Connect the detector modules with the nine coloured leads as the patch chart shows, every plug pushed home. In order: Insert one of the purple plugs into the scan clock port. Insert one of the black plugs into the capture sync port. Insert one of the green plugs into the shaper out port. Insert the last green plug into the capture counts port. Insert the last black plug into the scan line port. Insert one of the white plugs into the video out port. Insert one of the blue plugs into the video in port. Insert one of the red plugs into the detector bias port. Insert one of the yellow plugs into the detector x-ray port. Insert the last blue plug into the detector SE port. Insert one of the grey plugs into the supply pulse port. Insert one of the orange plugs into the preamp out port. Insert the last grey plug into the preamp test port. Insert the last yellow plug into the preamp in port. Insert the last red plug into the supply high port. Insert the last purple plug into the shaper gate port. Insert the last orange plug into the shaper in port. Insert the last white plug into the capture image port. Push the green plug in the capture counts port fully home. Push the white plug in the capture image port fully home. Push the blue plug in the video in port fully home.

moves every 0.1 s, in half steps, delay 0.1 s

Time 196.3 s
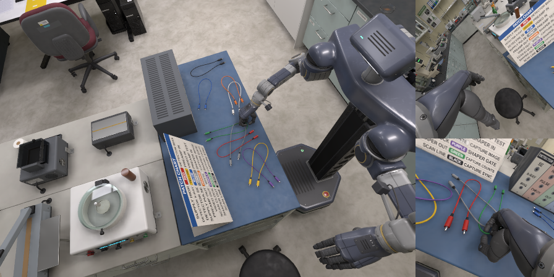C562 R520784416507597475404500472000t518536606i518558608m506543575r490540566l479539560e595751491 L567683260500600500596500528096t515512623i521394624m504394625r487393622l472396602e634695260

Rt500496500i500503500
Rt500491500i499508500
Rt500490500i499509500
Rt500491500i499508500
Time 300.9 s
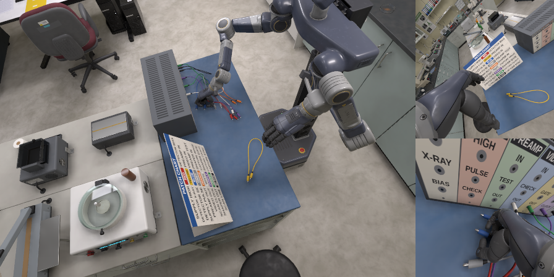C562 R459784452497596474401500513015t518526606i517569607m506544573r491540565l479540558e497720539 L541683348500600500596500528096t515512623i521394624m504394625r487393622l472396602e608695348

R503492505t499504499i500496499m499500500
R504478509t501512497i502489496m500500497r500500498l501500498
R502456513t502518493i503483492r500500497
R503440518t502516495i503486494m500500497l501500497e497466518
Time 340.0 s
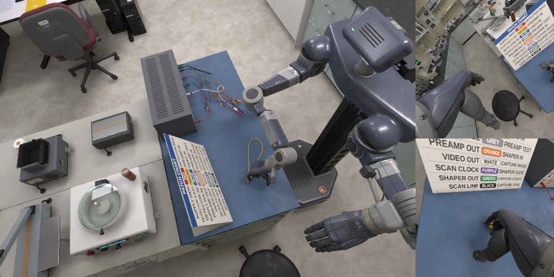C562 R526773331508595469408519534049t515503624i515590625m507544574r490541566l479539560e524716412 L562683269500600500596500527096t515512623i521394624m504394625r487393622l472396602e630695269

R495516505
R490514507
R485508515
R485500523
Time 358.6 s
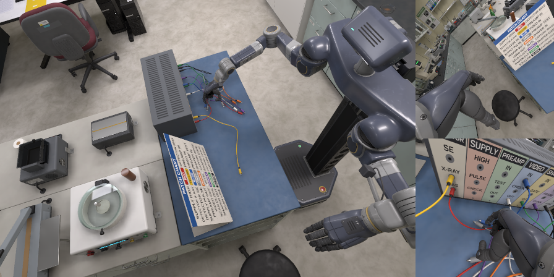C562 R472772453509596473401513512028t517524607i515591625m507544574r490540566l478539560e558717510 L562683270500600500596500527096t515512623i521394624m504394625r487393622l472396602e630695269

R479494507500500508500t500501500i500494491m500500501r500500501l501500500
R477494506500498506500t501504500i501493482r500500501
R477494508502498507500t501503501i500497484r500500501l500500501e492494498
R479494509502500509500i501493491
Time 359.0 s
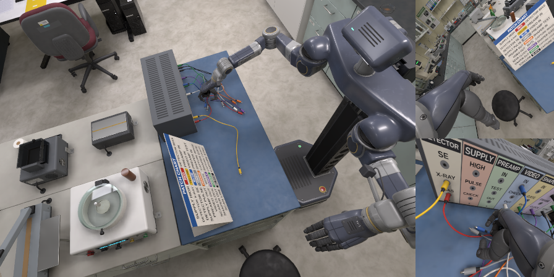C562 R466771454504596474401507511020t517526606i516578612m507544574r490540566l479539560e556718509 L562683270500600500596500527096t515512623i521394624m504394625r487393622l472396602e630695269

R479494507500500508500i501491498
R480494505500500506500t500499500i501490500
R482496505500500506500i501495500
R486496504t500499500i501496500
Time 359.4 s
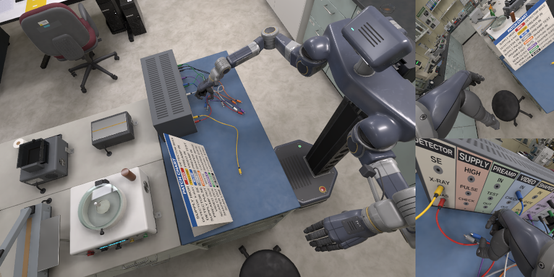C562 R461770455499597474401502511013t517527607i517568608m507544575r490540566l479539560e555717509 L562683270500600500596500527096t515512623i521394624m504394625r487393622l472396602e630695269

R493498504501500502500t500501500i500498500
R499498502t500504498i501493498m500500498r500500499l500500499
Rt500501500i499500500m500499500r499500500l500499500
Ri500501500r500500501l500499500
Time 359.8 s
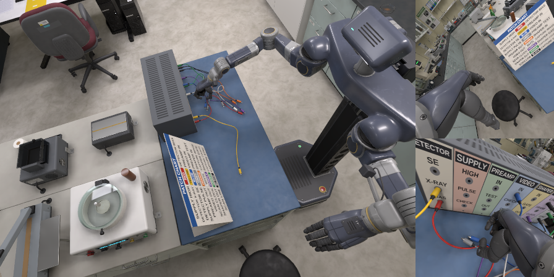C562 R459770456498597475401500510009t517529606i518563607m507544574r490540566l479539559e554718508 L562683270500600500596500527096t515512623i521394624m504394625r487393622l472396602e630695269

Rr500500501l500500501
hold
hold
R502498499l501500500
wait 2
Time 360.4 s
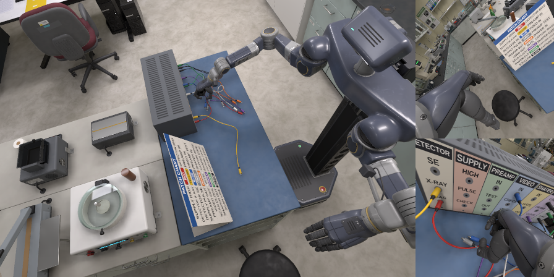C562 R460770456497597475401500511011t517528607i518565607m507543575r490540567l478539560e554718508 L562683270500600500596500527096t515512623i521394624m504394625r487393622l472396602e630695269

hold
R505500495499500498500t499492500i499509500
R509500490499500496500t498486504i497517506
R513500483500500494500t498484512i498522517
R516500482498500491500t499483516i499517516
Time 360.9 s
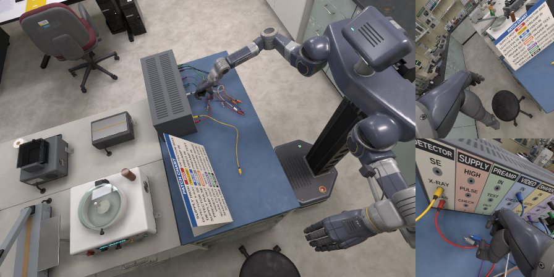C562 R460770454499597474401502511022t516521608i516574609m507543575r490540567l479539560e554718508 L562683270500600500596500527096t515512623i521394624m504394625r487393622l472396602e630695269

R516500480498500491500t501489512i500508509e487492494
R516500480498500491500t502494506e485488494
R516500480498500491500t501499502
R516500480498500491500t499499501
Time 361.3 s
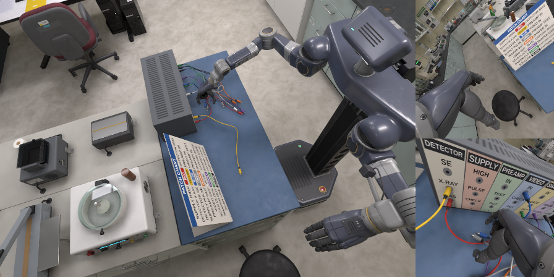C562 R464770450506596473401509511047t517505624i515591625m507543575r490540567l479539560e552716507 L562683270500600500596500527096t515512623i521394624m504394625r487393622l472396602e630695269

R516500480498500491500
R516500480498500491500
R516502482500500492500t499499500
R513506485500498494500
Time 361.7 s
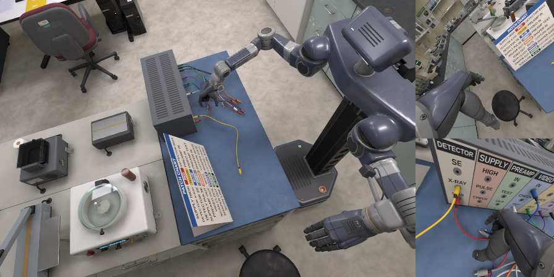C562 R467771445512595472402515511048t516504625i515590625m507543575r490540567l479539560e550716506 L562683270500600500596500527096t515512623i521394624m504394625r487393622l472396602e630695269

R507512491499500496500
R505516497
R502520501
R501520502
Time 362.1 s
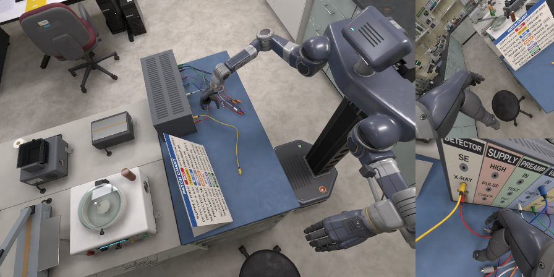C562 R469773443515595472402519511048t515504625i515590625m507543575r490540567l479539560e548717505 L562683270500600500596500527096t515512623i521394624m504394625r487393622l472396602e630695269

R502516501
R502512501
Re498496499
hold
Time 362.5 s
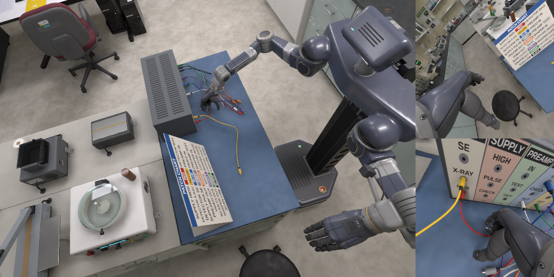C562 R469777443515595472402519511048t515503625i515590625m507543575r490540567l479539560e549719505 L562683270500600500596500527096t515512623i521394624m504394625r487393622l472396602e630695269

hold
hold
R507500504
R514500510
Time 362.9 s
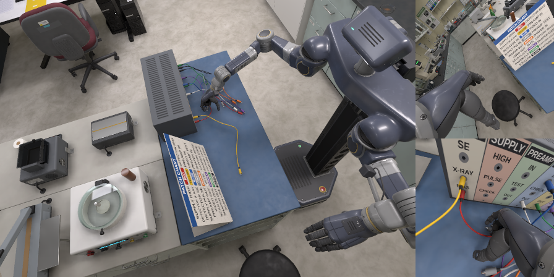C562 R469777443515595472402519511048t515503625i515590625m507543575r490540567l479539560e549718505 L562683270500600500596500527096t515512623i521394624m504394625r487393622l472396602e630695269

R520500518
R523500521
R526500520
R528500520
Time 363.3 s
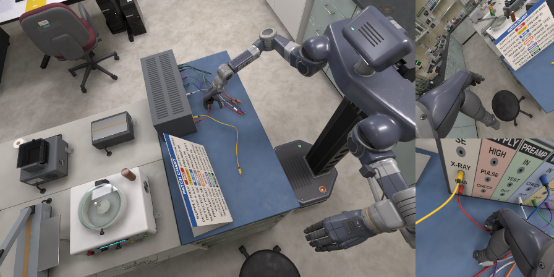C562 R473777446515595472402519511048t515503625i515590625m507543575r490540567l479539560e553718507 L562683270500600500596500527096t515512623i521394624m504394625r487393622l472396602e630695269

R532500517
R535500514e529496516
R532500511
R524500509
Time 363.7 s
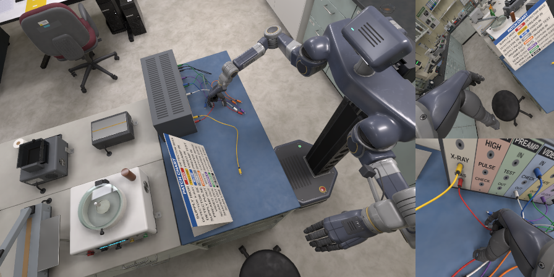C562 R480777450515595472402518510049t515503625i515591625m507543575r490540567l479539560e559719511 L562683270500600500596500527096t515512623i521394624m504394625r487393622l472396602e630695269

R513500506
Ri499498501
R502500501
hold
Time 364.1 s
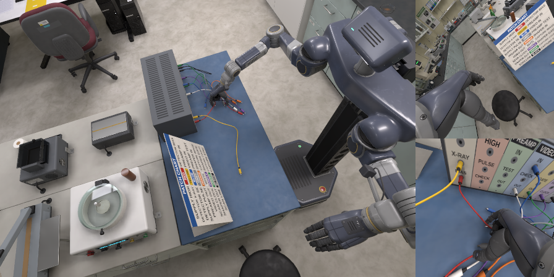C562 R482777450515595472402518510048t515503625i515591626m507543575r490540567l479539560e562719512 L562683270500600500596500527096t515512623i521394624m504394625r487393622l472396602e630695269

Ri500498500
hold
hold
hold
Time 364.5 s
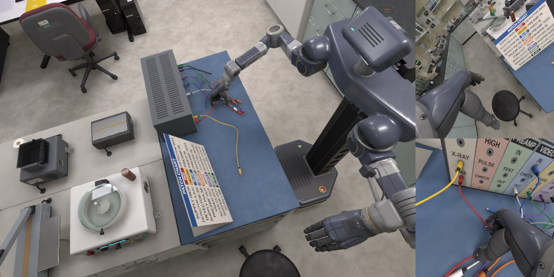C562 R482777451515595472402518510048t515503625i515591626m507543575r490540567l479539560e562719512 L562683270500600500596500527096t515512623i521394624m504394625r487393622l472396602e630695269

hold
R504490501
R504478501t501500499i500501500
R499472504t501505494
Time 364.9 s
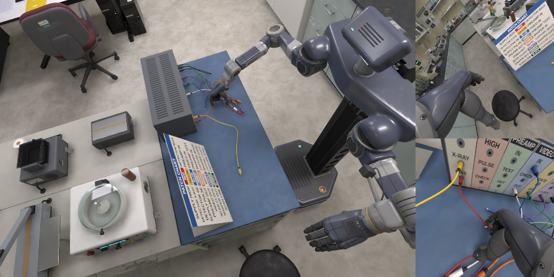C562 R482776451515595472402519510048t515503625i515590626m507543575r490540567l479539560e562718512 L562683270500600500596500527096t515512623i521394624m504394625r487393622l472396602e630695269

R495474505499498502500t501511486
R486484506500498506500t500511484i500501500
R476492510500498506500t500510488i500501500
R472496511500498506500t501511494
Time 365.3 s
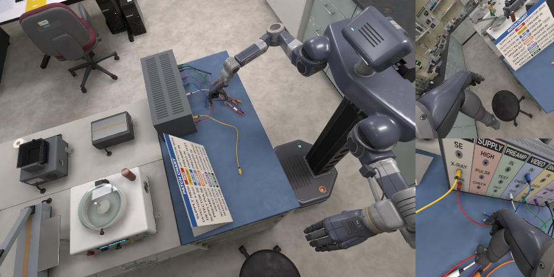C562 R480772452513595472402516510037t516515610i515592626m507543575r490540567l479539560e562716512 L562683270500600500596500527096t515512623i521394624m504394625r487393622l472396602e630695269

R471496508500498508500t501508498i500501500e489498495
R473496509502500509500
R474496509502500509500t500503500i500501500
R474498509500498508500t500504500i500501500
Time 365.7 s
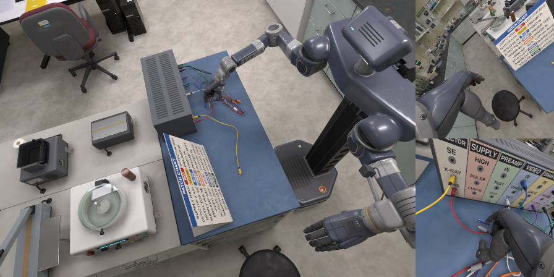C562 R473771454508596473401511509029t517524607i515593626m507543575r490540567l479539560e560716511 L562683270500600500596500527096t515512623i521394624m504394625r487393622l472396602e630695269

R472496511500498508500t499496499i500496500m500501499r500500499l500500499
R472496511500500506500t500501498i501485501m500500498r500500497l500500498
R473498509500500506500t500499500i500496497m499500500r500500499l500500499
R473498509500498508500t501504500i500492483r500500501
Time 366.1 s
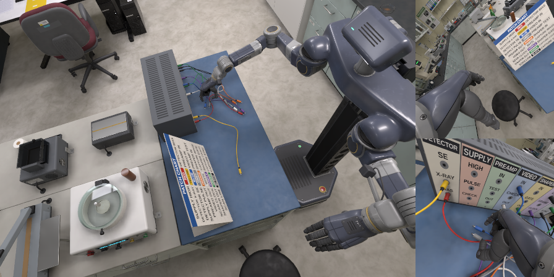C562 R466770456504596473400506508024t516524605i515584626m507543573r490540565l479539559e558718510 L562683270500600500596500527096t515512623i521394624m504394625r487393622l472396602e630695269

R474496509502498509500t501503501i500495482m500500501l500500501
R479496509500500506500i501493486r500500501
R484496506501500504500i501491495e492494498
R491498504t500499500i501490499
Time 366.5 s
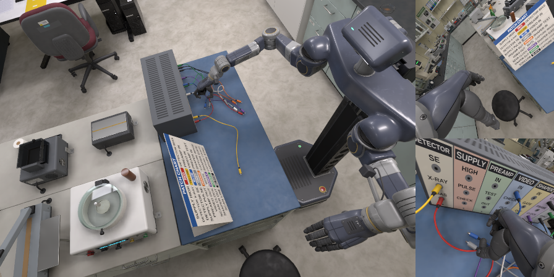C562 R460770458499596474400501507017t517528606i516576608m506543574r490540566l479539559e556719509 L562683270500600500596500527096t515512623i521394624m504394625r487393622l472396602e630695269

Ri501495500
R502500501499500502500i501495500
Rt500501500
Rt500500499i500497499
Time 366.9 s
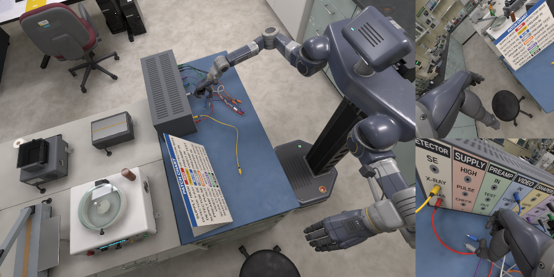C562 R459770458498596474400500507013t517527606i517568607m506543574r490540566l479539560e556718509 L562683270500600500596500527096t515512623i521394624m504394625r487393622l472396602e630695269

R504498501t500504499i500495499m500500499r500500499l500500499
R507498496499500496500t500499505i499500505
R515498490500502494500t501487515i498514515l501500500
R521500485500502492500t498476518i497523517m500500501r500500501
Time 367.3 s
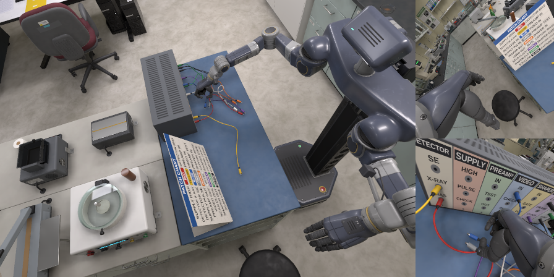C562 R460770457500596474400502507011t517528609i517565611m506543573r490540565l478539559e556718509 L562683270500600500596500527096t515512623i521394624m504394625r487393622l472396602e630695269

R524500482499502489500t499479512i499518511r500500501l500500501
R526500480499502489500t499487504i500512503
R526500482499502489500t499495501i500505501
R526500482499502487500
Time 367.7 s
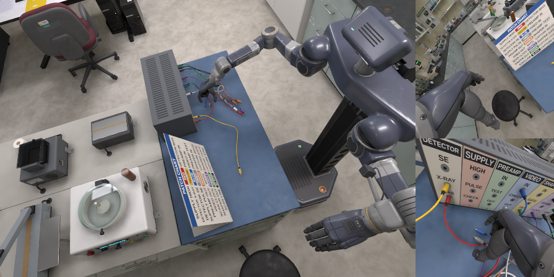C562 R466770453506596473401509509046t516505624i515588625m506543574r490540566l478539560e555717509 L562683270500600500596500527096t515512623i521394624m504394625r487393622l472396602e630695269

R524500480499502487500t499499500
R524500482499502489500
R521504485500502492500e492490498
R513510491
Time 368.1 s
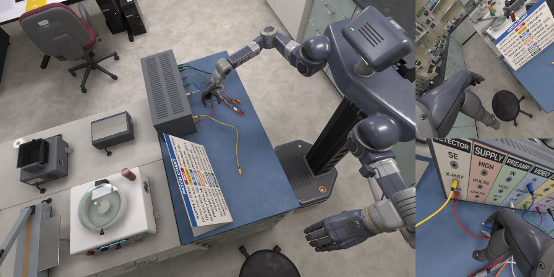C562 R471771449514595472402517510049t515503625i515590626m506543574r490540566l478539560e554716508 L562683270500600500596500527096t515512623i521394624m504394625r487393622l472396602e630695269

R507518496499500498500
R504522499
R502522501
R501516502
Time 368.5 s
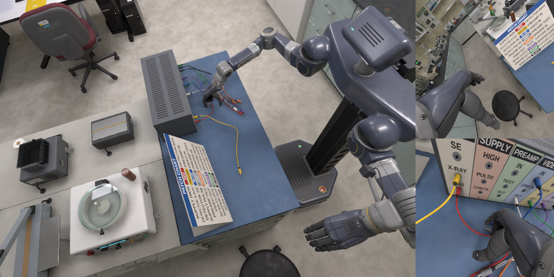C562 R472775448516595472402519510049t515503625i515590626m506543574r490540566l478539560e553717508 L562683270500600500596500527096t515512623i521394624m504394625r487393622l472396602e630695269

R501510504
R503504513
R502500521
R496500522
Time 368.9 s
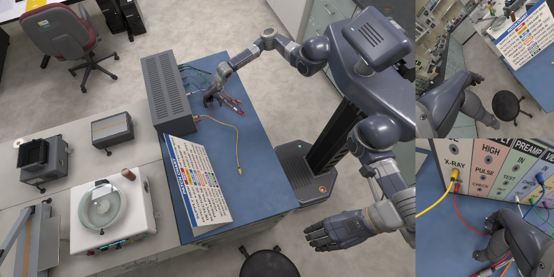C562 R472777450516595472402519511049t515503625i515590626m506543574r490540566l478539560e554718508 L562683270500600500596500527096t515512623i521394624m504394625r487393622l472396602e630695269

R489500518
R481498509
R477498502e480492490
R485494500
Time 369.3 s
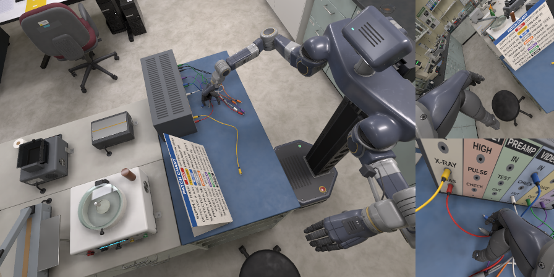C562 R469777453516595472402519510048t515503625i515590626m506543574r490540566l478539560e554719508 L562683270500600500596500527096t515512623i521394624m504394625r487393622l472396602e630695269

R496488501t500501499i500498497
R501480502t501507493i501490484
R503476503501500502500t501512484i501489482
R496482505501502504500t500510484i501491487
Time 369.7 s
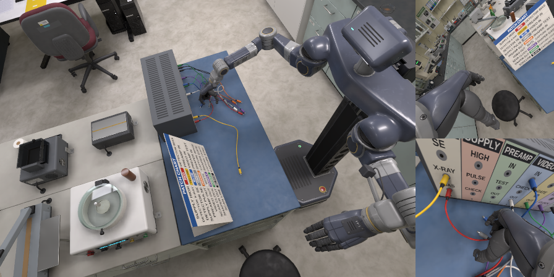C562 R467774453515595472402519511039t516508621i515581616m506543574r490540566l478539560e552717507 L562683270500600500596500527096t515512623i521394624m504394625r487393622l472396602e630695269

R488490507500502506500t500509488i501490495
R486494506502502509500t501510495i501490499
R486496506502502509500t501509499i501495500
R486496506500504506500t501509500i501495500
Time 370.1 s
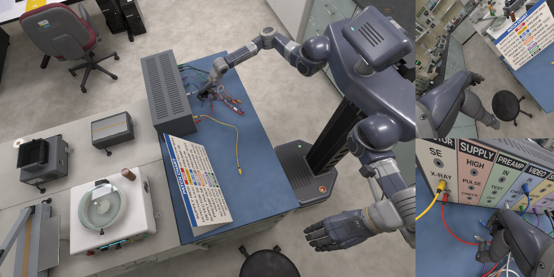C562 R465772454510596473402514512020t517522606i517569608m506543574r490540566l478539560e552716508 L562683270500600500596500527096t515512623i521394624m504394625r487393622l472396602e630695269

R486494506500504506500t499498499i500498499r500500499
R486494506500502508500t500502498i501492497m500500498r500500498l501501498
R485494508502502509500t501500500i500499500m500501500r500501500l501500500
R485494508502502507500i500500501r500500501
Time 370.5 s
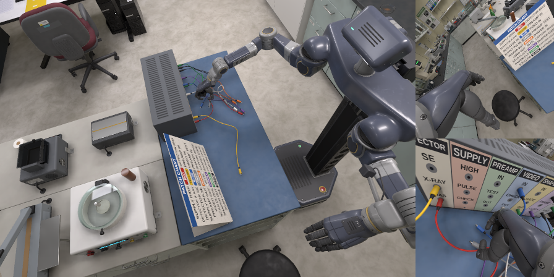C562 R461771455504596473401508514013t517525606i518564606m506543573r490540565l479539559e552717507 L562683270500600500596500527096t515512623i521394624m504394625r487393622l472396602e630695269

R486494506500502506500t500500501i500500501m500500501r500500501
R486496506500502508500t500507498i501493498m500500498r500500498l500500498
R486496506502504509500t500502500i500500501m500499500r499500500l499500500e496496499
R490496507i499502501m500500501r500500501l500500501
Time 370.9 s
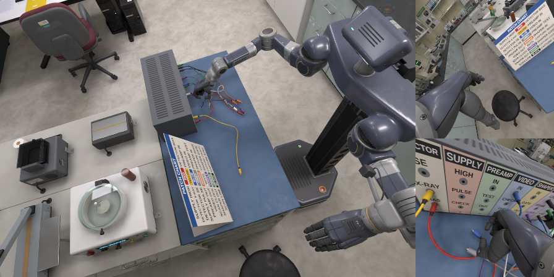C562 R457770457499596474401503516008t517529606i518562606m506544573r490540565l479539559e552717507 L562683270500600500596500527096t515512623i521394624m504394625r487393622l472396602e630695269

R493496504501502504500i499504501r500500501l500500501
R495496503
hold
R502498501
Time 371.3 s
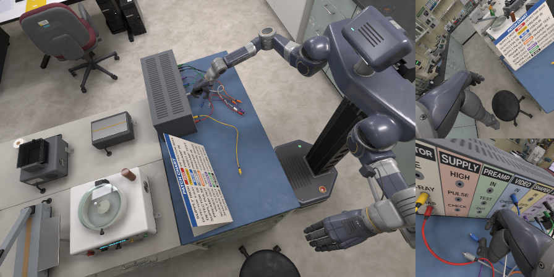C562 R455770458496597474402500518011t518528606i517565608m506544574r490540566l478539560e551717507 L562683270500600500596500527096t515512623i521394624m504394625r487393622l472396602e630695269

hold
R502502501500502500500
R502516499500512500500
R504532495500524500500
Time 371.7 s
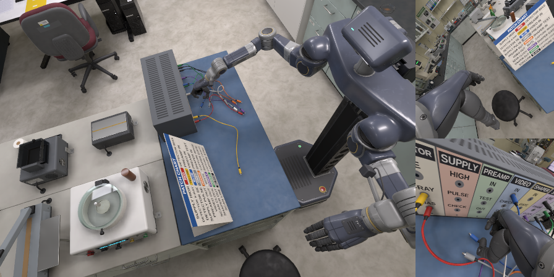C562 R455770458495597475402500519011t518528606i517565608m506544574r490540566l478539560e551717507 L562683270500600500596500527096t515512623i521394624m504394625r487393622l472396602e630695269

R502544492500530500500
R500548492500530500500
R501542490499518502500e488522484
R500532494
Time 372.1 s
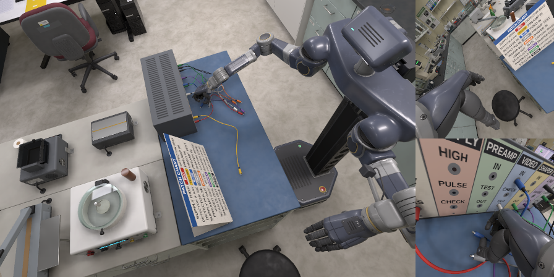C562 R455780456490597476408501539011t518528606i517565608m506544574r490540566l478539560e549723504 L562683270500600500596500527096t515512623i521394624m504394625r487393622l472396602e630695269

R501520498
R502514499
hold
hold
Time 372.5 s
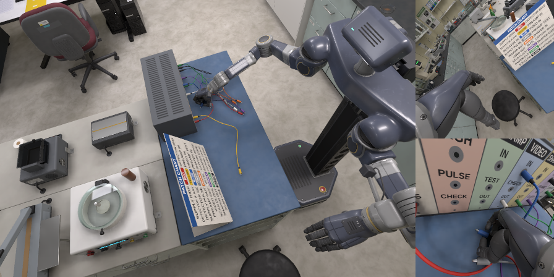C562 R455784455489596476408500540011t518529606i517565608m506544574r490540566l478539560e549725503 L562683270500600500596500527096t515512623i521394624m504394625r487393622l472396602e630695269

Rt500504500i501496500
hold
Ri501495500
Rt500503501i500495501
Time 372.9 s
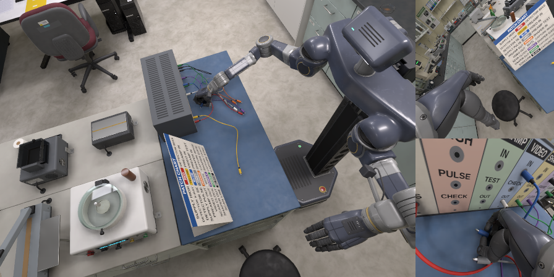C562 R454784455489596476408500540006t518532606i518562607m506544574r490540566l478539560e549725502 L562683270500600500596500527096t515512623i521394624m504394625r487393622l472396602e630695269

R501502502
Ri500495500
Rt500498500i500499500
Rt500505497i501494496m500500498r500500499l500500499
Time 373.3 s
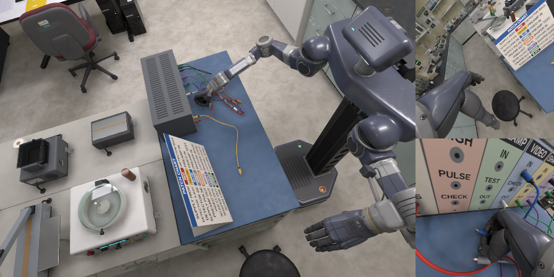C562 R454784455489596476408500540002t518533607i518558608m507544574r490540566l478539560e549725502 L562683270500600500596500527096t515512623i521394624m504394625r487393622l472396602e630695269

Rt501512493i503488492m500500497r500500497l501500497
Rt501517491i503485490m500500497
Rm500500497r500500497l501501497
Rt501516492i503484491m500500497r500500497l501501497
